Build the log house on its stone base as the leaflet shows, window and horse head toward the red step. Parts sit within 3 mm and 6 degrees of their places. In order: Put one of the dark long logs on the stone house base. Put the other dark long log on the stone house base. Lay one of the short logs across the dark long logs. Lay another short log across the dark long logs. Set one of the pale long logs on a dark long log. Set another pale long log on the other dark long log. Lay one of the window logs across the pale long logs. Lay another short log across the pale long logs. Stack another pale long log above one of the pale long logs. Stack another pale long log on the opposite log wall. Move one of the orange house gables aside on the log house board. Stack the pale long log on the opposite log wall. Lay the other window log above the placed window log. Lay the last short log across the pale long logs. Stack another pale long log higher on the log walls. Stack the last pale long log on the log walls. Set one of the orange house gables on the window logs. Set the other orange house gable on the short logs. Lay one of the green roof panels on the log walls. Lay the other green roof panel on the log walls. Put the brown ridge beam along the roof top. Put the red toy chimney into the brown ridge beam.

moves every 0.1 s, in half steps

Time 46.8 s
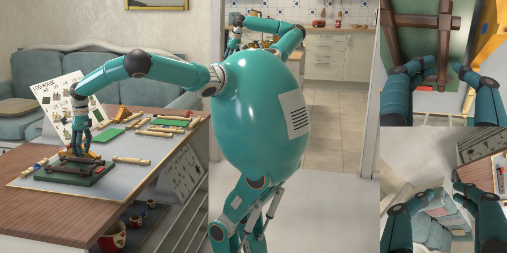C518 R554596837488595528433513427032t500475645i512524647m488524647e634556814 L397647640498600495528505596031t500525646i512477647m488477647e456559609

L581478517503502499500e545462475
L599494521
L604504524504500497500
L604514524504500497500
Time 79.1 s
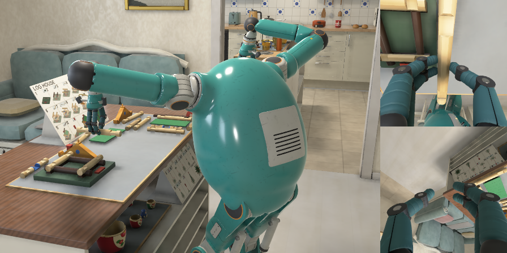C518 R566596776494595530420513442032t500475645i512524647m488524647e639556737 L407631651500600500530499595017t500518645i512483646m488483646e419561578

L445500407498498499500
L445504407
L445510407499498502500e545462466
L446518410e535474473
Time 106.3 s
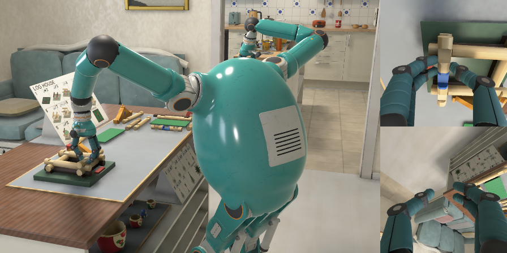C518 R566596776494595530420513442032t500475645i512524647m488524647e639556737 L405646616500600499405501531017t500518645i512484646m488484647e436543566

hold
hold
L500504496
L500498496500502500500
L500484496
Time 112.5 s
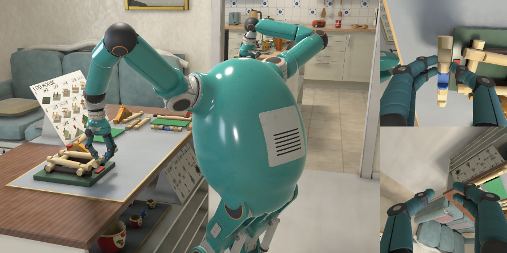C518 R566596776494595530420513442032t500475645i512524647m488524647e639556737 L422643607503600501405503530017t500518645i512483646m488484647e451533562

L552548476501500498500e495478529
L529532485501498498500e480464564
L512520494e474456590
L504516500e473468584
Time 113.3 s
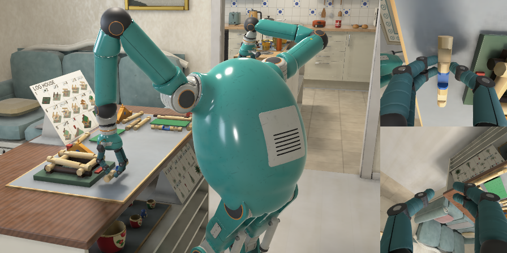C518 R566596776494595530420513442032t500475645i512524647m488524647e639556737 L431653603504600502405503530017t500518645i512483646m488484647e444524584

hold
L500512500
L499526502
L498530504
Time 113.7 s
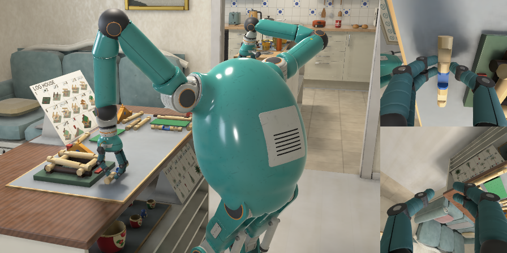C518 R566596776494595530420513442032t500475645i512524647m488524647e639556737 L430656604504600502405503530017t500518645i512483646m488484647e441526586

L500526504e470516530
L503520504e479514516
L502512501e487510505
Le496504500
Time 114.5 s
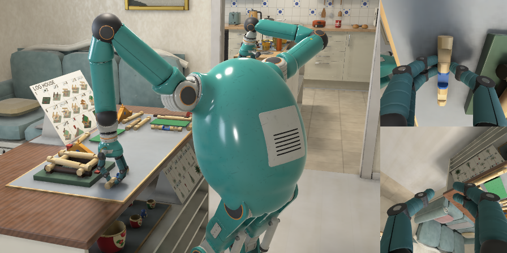C518 R566596776494595530420513442032t500475645i512524647m488524647e639556737 L430660604504600502405503530017t500518645i512483646m488483647e436529590

Lt500501500i500498500m500499500
Lt500503500i500497500m500497500
Lt500504500i500496500m500496500
Lt500505500i500495500m500494500
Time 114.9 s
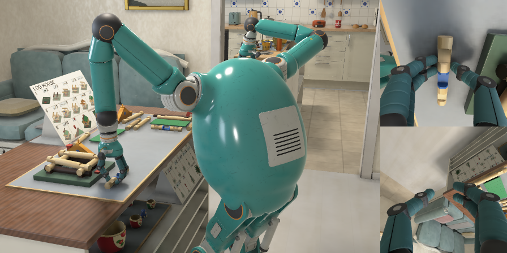C518 R566596776494595530420513442032t500475645i512524647m488524647e639556737 L430660604504600502405503530023t500521646i512481647m488481647e436529590

hold
hold
hold
hold
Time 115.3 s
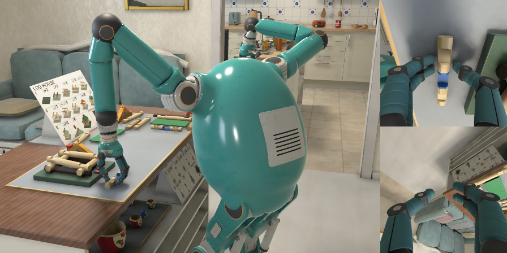C518 R566596776494595530420513442032t500475645i512524647m488524647e639556737 L430660604504600502405503530031t500525646i512477647m488476647e436529590

L500496500m500500499
L500486500
L498470499499498502500
L496452500
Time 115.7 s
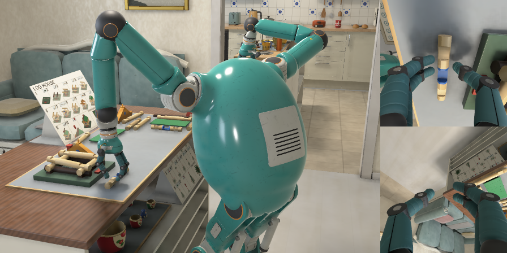C518 R566596776494595530420513442032t500475645i512524647m488524647e639556737 L430656604503600502404502529031t500525646i512477647m488476646e440526587

L488444503498490499500e559478442
L476442508498476499500e556496425
L466452510500466500500e538510434
L462464510500462500500e517510464
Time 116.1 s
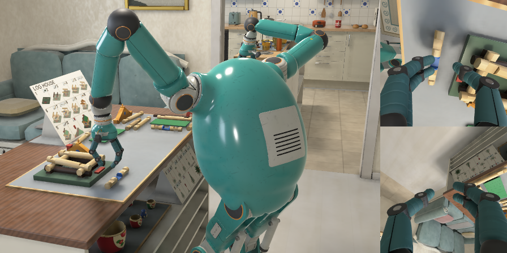C518 R566596776494595530420513442032t500475645i512524647m488524647e639556737 L425644606503600502401502510031t500525646i512477647m488476646e451524574

L459472511498462499500e503504490
L459478511497462501500e494502504
L458482513499462502500
L461486512499462502500
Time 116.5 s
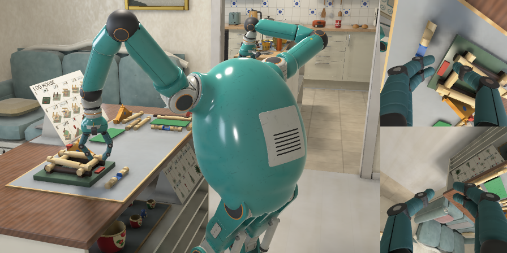C518 R566596776494595530420513442032t500475645i512524647m488524647e639556737 L416640608502600501402502482031t500525646i512477647m488476646e451525573

L461488512500462500500e485512495
L461488512500462500500e485516490
L459490511499462502500e484512501
L462494510499462502500
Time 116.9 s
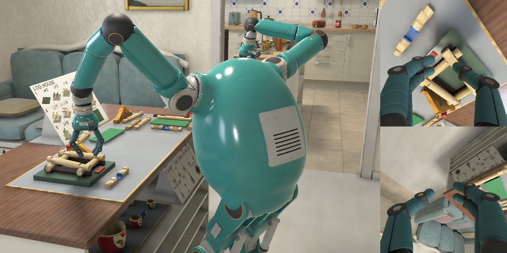C518 R566596776494595530420513442032t500475645i512524647m488524647e639556737 L407638611501600501411501454031t500525646i512477647m488476646e447528573

L463494513500462500500
L463494513500464500500
L461496512499462502500
L462500510501462503500
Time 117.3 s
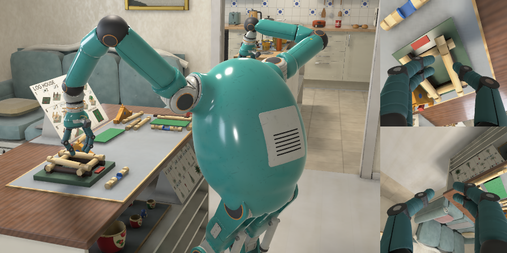C518 R566596776494595530420513442032t500475645i512524647m488524647e639556737 L400636613500600501425500434031t500525646i512477647m488476646e443529576

L462502510502464501500
L461502512500464500500
L463506511499464502500
L469510509501468503500
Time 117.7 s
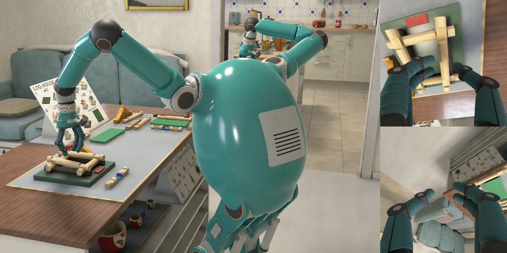C518 R566596776494595530420513442032t500475645i512524647m488524647e639556737 L391638616498600501449500414031t500525646i512477647m488476646e438532579

L477514507502476501500
L485518504500484500500
L490516502500492500500
hold
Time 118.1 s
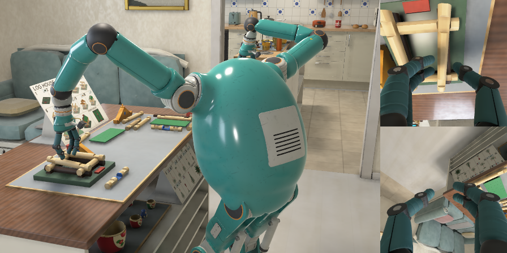C518 R566596776494595530420513442032t500475645i512524647m488524647e639556737 L387641617498600501458500409031t500525646i512477647m488476646e434535580

hold
L500500500
hold
L500506500503498499500
L504518497505498498500
L505528498508500497500
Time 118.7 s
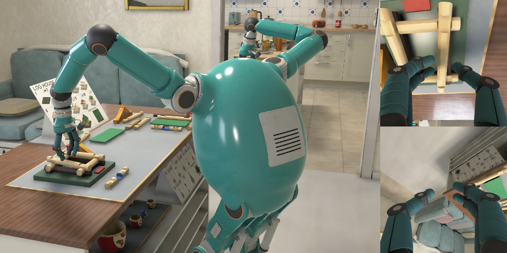C518 R566596776494595530420513442032t500475645i512524647m488524647e639556737 L388642616499600503459502409031t500525646i512477647m488476646e434536579

L504532500
L500528500503500499500
L499520502
L499512502
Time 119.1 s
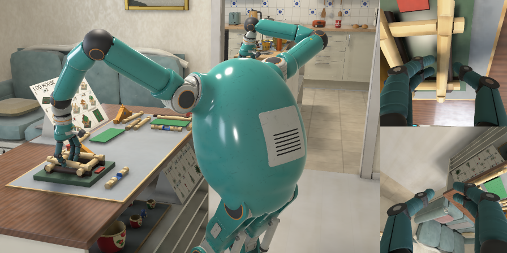C518 R566596776494595530420513442032t500475645i512524647m488524647e639556737 L388648617500600506459505409031t500525646i512477647m488476646e431540578

hold
hold
hold
Lt500494500i500505500m500504500
hold
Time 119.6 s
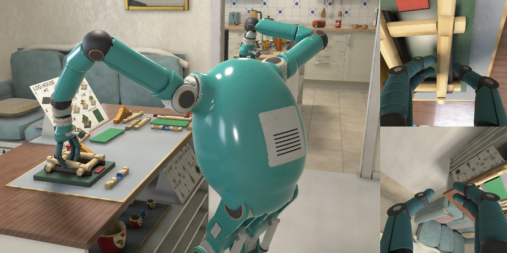C518 R566596776494595530420513442032t500475645i512524647m488524647e639556737 L388649617500600506459505409027t500522646i512478647m488478646e431540578

Li500505500m500504500
Lt500494500i500505500m500504500
Lt500495500i500505500m500504500
Lt500499500i500501500m500504501
Lt500498499i500502499m500501500
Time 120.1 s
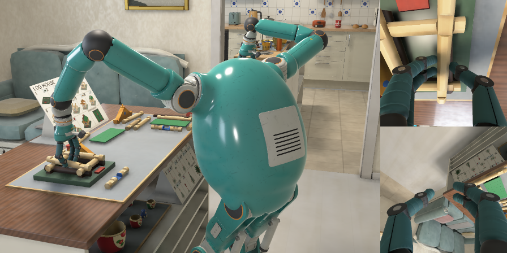C518 R566596776494595530420513442032t500475645i512524647m488524647e639556737 L388649617500600506459505409019t500518646i512482647m488482647e431540578

Lt500493497i500505498m500503499
Lt500489495i500508497m500505497
Lt500487495i500510497m500507497
Lm500508497
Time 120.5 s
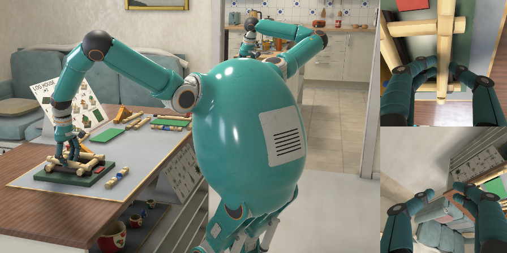C518 R566596776494595530420513442032t500475645i512524647m488524647e639556737 L388649617500600506459505409017t500516645i512482647m488482646e431540578

L500496500
L499496497497496501500
L498498495495488502500e501496503
L497500492492482503500
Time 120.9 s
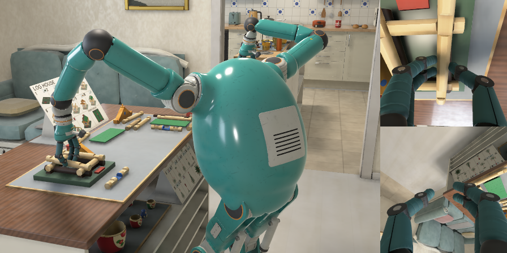C518 R566596776494595530420513442032t500475645i512524647m488524647e639556737 L388648616499600504462503407017t500516645i512482647m488482646e431539579

L497500492492484503500
L498502495493490501500
L498504499497496496500
L498506499498498495500
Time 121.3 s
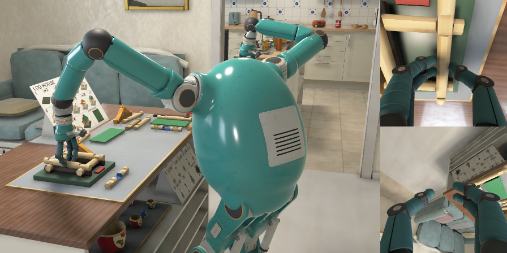C518 R566596776494595530420513442032t500475645i512524647m488524647e639556737 L387649615499600499470499405017t500516645i512482647m488482646e430540580

L500506500
L502506501
L500504500t500490496
hold
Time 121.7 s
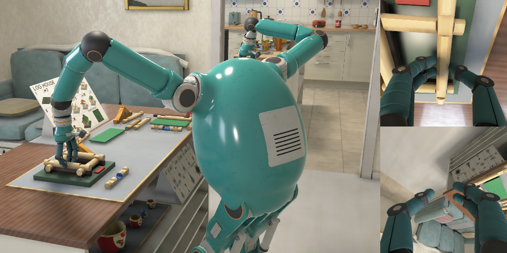C518 R566596776494595530420513442032t500475645i512524647m488524647e639556737 L387650615500600499471499404017t500516645i512482647m488482646e429541580

hold
Lt500495499i500505499m500504499
Lt500499500i500501500m500501500
Lt500501500i500498500m500498500
Lt500502500i500497500m500497500
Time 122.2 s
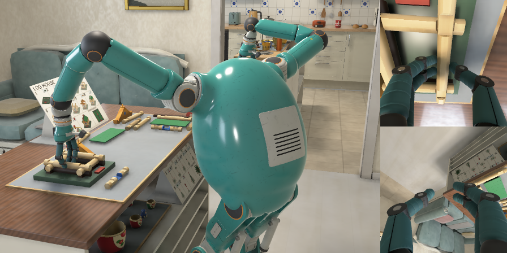C518 R566596776494595530420513442032t500475645i512524647m488524647e639556737 L387650615500600499471499404019t500518646i512481647m488481646e429541580

Lt500504500i500496500m500496500
Lt500506500i500495500m500495500
Li500497500m500497500
Lm500499500
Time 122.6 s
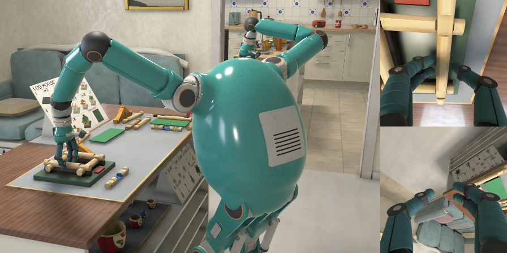C518 R566596776494595530420513442032t500475645i512524647m488524647e639556737 L387650615500600499471499404029t500523646i512477647m488476646e429541580

Lt500502500
hold
L500496500
L500490500
L500478500
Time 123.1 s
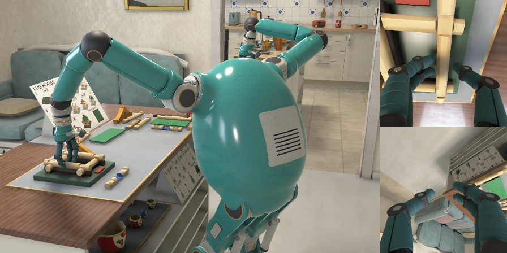C518 R566596776494595530420513442032t500475645i512524647m488524647e639556737 L387649615500600499471499404031t500525646i512476647m488476646e430540580

L502466501
L502460501
L500464500
L500476500
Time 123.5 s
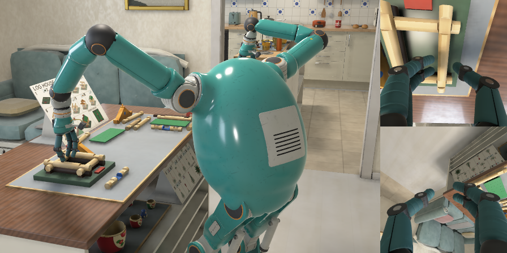C518 R566596776494595530420513442032t500475645i512524647m488524647e639556737 L387641615500600499471499404031t500525646i512476647m488476646e433536580

L500490500
hold
hold
B501499500
B503495502
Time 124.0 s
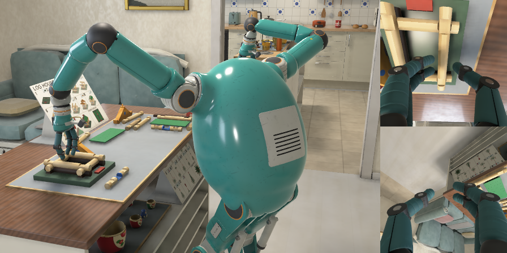C518 R566596776494595530420513442032t500475645i512524647m488524647e639556737 L388640615500600499471499404031t500525646i512476647m488476646e434535581

B506489506
L501498503 B510484509
B513479511
B515474513
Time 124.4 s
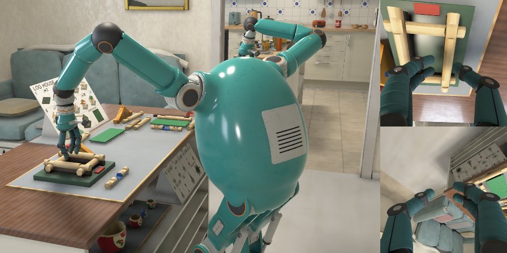C518 R565596783493595530421513440032t500475645i512524647m488524647e639556746 L391640618500600499473499404031t500525646i512476647m488476646e438535585

B517470515
B519468517
B521466518
B522465518
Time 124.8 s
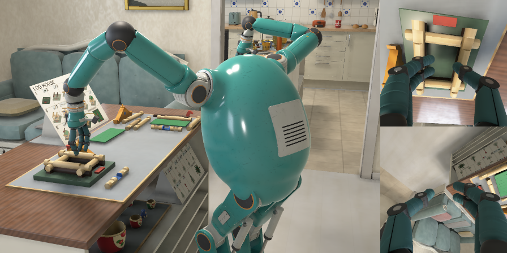C518 R564596799492595530424513436032t500475645i512524647m488524647e639556765 L398640625500600499478499403031t500525646i512476647m488476646e447535594

B522464518
B521465518
B520466518
B520468517
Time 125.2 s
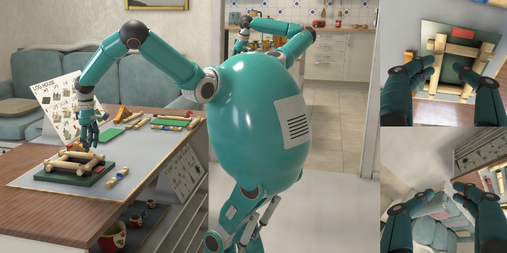C518 R561596817490595529428513432032t500475645i512524647m488524647e639556787 L405640634500600499483499401031t500525646i512476647m488476646e456535606

B518471515
B515475513
B512479511
B510483509
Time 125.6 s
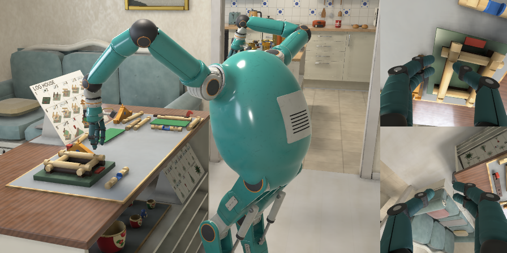C518 R559596830489595528431513429032t500475645i512524647m488524647e637556803 L410640641500600499487499401031t500525646i512476647m488476646e462535614

B507489506
B503495503
hold
hold
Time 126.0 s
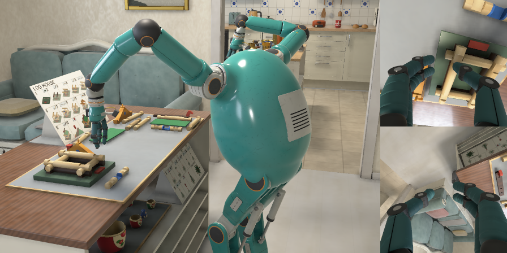C518 R558596833489595528432513428032t500475645i512524647m488524647e637556808 L412640642500600499488499401031t500525646i512476647m488476646e464535617

hold
hold
hold
hold
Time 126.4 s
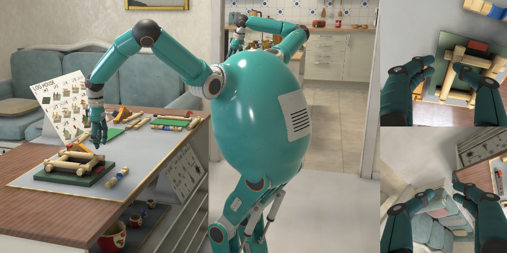C518 R558596833489595528432513428032t500475645i512524647m488524647e637556807 L412640642500600499488499401031t500525646i512476647m488476646e464535617

hold
L501490494500494500500
L503480488500486500500
L506482478500480500500
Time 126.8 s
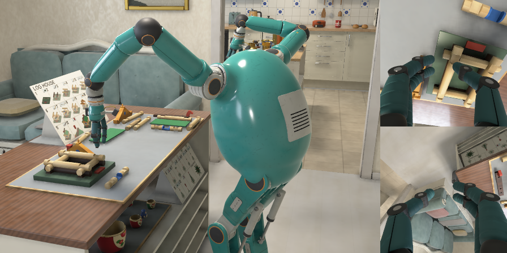C518 R558596833489595528432513428032t500475645i512524647m488524647e637556807 L412638641500600499493499400031t500525646i512476647m488476646e465533617

L509490473500474500500
L509496467500468500500
L510500465500466500500
L513502464500464500500
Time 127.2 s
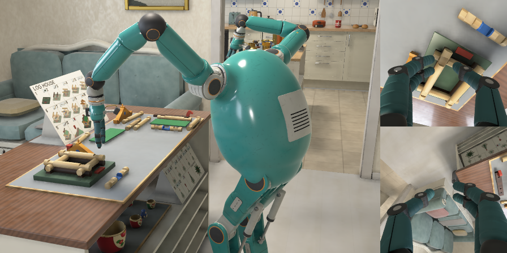C518 R558596833489595528432513428032t500475645i512524647m488524647e637556807 L414637634500600499516499401031t500525646i512476647m488476646e468530618

L512504466500464500500
L513506464500464500500
L514510462500466500500
L516510463500466500500
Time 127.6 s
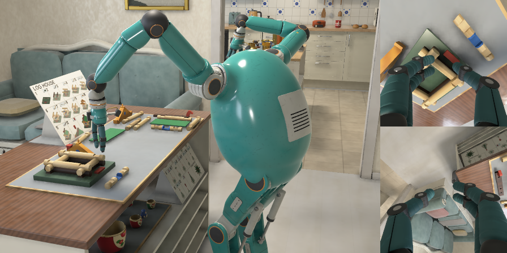C518 R558596833489595528432513428032t500475645i512524647m488524647e637556807 L417638626500600499541499409031t500525646i512476647m488476646e470528619

L517510466500464500500
L517512466500464500500
L517514464500464500500
L517514464500464500500
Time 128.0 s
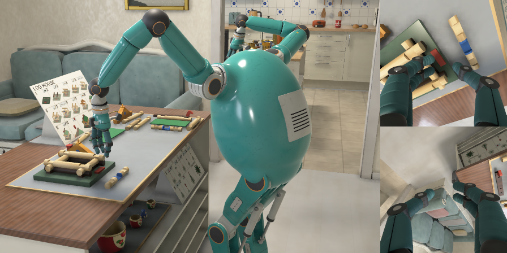C518 R558596833489595528432513428032t500475645i512524647m488524647e637556807 L421640619500600499564499423031t500525646i512476647m488476646e471527619

L519514465500464500500
L521516466500464500500e503502493
L522518468500466500500
L520522468500466500500
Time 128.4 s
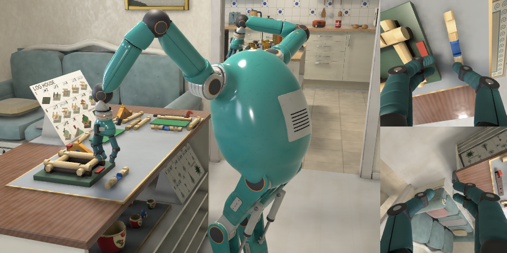C518 R558596833489595528432513428032t500475645i512524647m488524647e637556807 L425644611500600500582500443031t500525646i512476647m488476646e471527618

L520524468500466500500
L519524474500470500500
L518524477500474500500
L513524482500480500500
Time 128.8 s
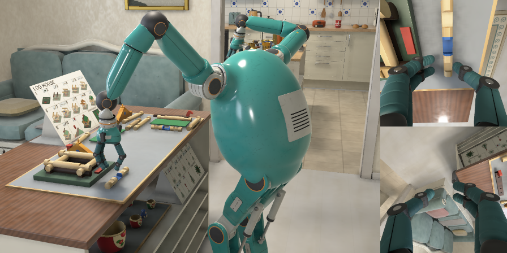C518 R558596833489595528432513428032t500475645i512524647m488524647e637556807 L429649605500600500593500464031t500525646i512476647m488476646e470529617

L508522488500488500500
L504514495500494500500
hold
hold
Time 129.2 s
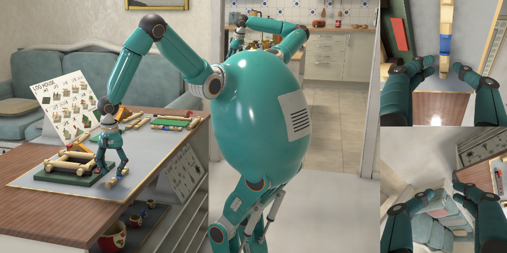C518 R558596833489595528432513428032t500475645i512524647m488524647e637556807 L430652604500600500595500469031t500525646i512476647m488476646e468531617

L500500500
L500502500
L503512504
L505524507500498500500
L505532507
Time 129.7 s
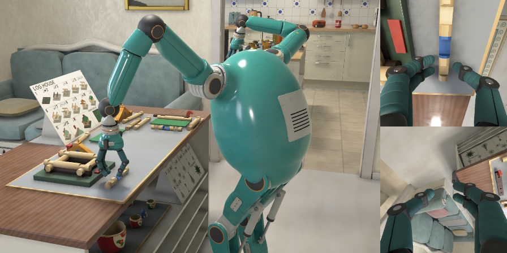C518 R558596833489595528432513428032t500475645i512524647m488524647e637556807 L431655605500600500595500470031t500525646i512476647m488476646e467532616

L505532504
L501522503
L500514500
hold
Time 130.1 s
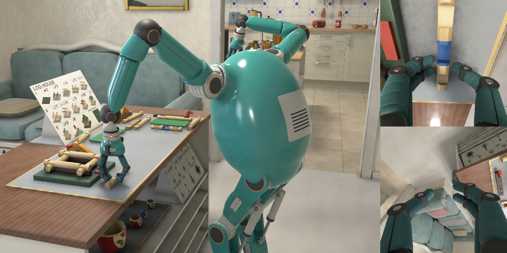C518 R558596833489595528432513428032t500475645i512524647m488524647e637556807 L431660605500600500595500470031t500525646i512476647m488476646e464535616

hold
hold
L500500500t500494500i500506499m500505500
hold
Li500506500
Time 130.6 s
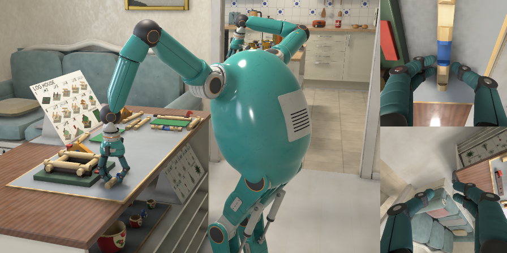C518 R558596833489595528432513428032t500475645i512524647m488524647e637556807 L431660605500600500595500470024t500521646i512480647m488479646e464535616

Lt500494500i500505500m500505500
Lt500494500i500505500m500505500
Lt500499500i500501500
Lt500496498i500504499m500502499
Lt500492496i500507497m500505497
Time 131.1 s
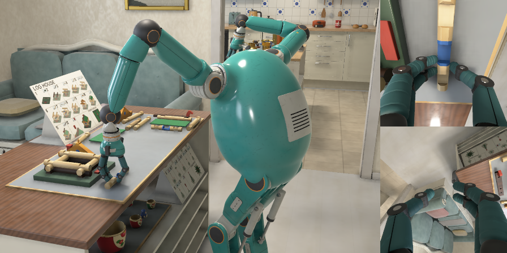C518 R558596833489595528432513428032t500475645i512524647m488524647e637556807 L431660605500600500595500470019t500518646i512482647m488482647e464535616

Lt500488495i500509497m500507497
Lm500508497
L500494500i500509497
L500484500
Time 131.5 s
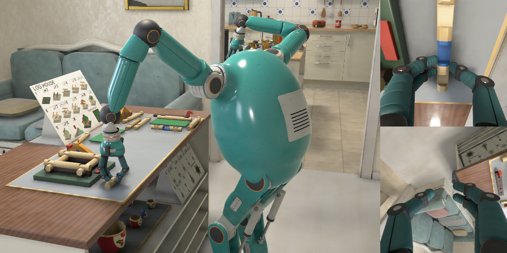C518 R558596833489595528432513428032t500475645i512524647m488524647e637556807 L431660605500600500595500470017t500517645i512483647m488483646e464535616

L497470501
L492454503
L479442507e526472510
L456434517
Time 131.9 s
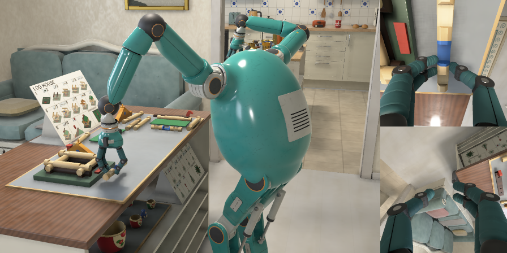C518 R558596833489595528432513428032t500475645i512524647m488524647e637556807 L429651606500600500595500470017t500517645i512483647m488483646e469530618

L437440525
L423452531
L422468533501502498500
L427482531
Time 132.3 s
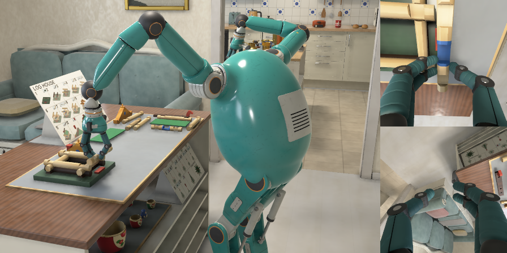C518 R558596833489595528432513428032t500475645i512524647m488524647e637556807 L414640612500600500595500470017t500517645i512483647m488483646e467529621

L444494524
L460502518
L477504511
L491502505
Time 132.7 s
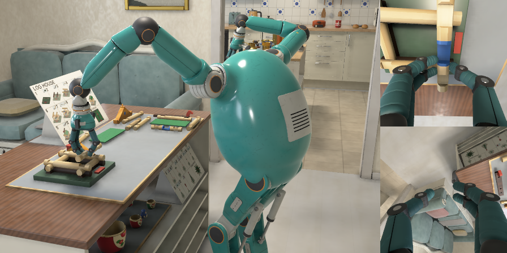C518 R558596833489595528432513428032t500475645i512524647m488524647e637556807 L405640616501600500595499469017t500517645i512483647m488483646e462534622

L499502502501500503500
hold
L500500500
L500504500501500503500
